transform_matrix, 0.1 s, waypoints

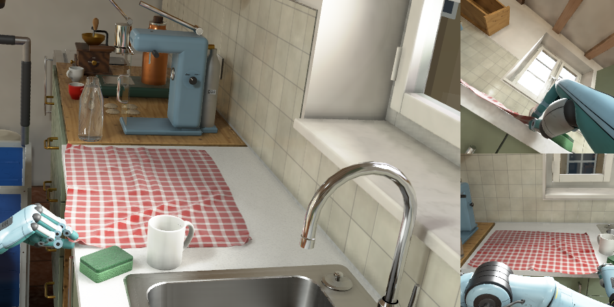R 963 368 22, -1 91 -41, 0 41 91, 0, tips 17 45 149, 20 62 150, 8 53 74, -12 51 67, -26 50 61. Camera 2248 285 711, -89 30 -34, 28 95 11
matrix: -1.000 -0.003 -0.008 0.963 -0.008 0.414 0.910 0.368 0.001 0.910 -0.414 0.022; gripper: 0.000; thumb: 0.017 0.045 0.149; index: 0.020 0.062 0.150; middle: 0.008 0.053 0.074; ring: -0.012 0.051 0.067; little: -0.026 0.050 0.061

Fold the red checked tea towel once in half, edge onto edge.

matrix: -1.000 -0.017 -0.020 0.954 -0.026 0.595 0.803 0.395 -0.002 0.804 -0.595 0.063; thumb: 0.018 0.060 0.144; index: 0.022 0.049 0.145; middle: 0.008 0.053 0.075; little: -0.025 0.049 0.061
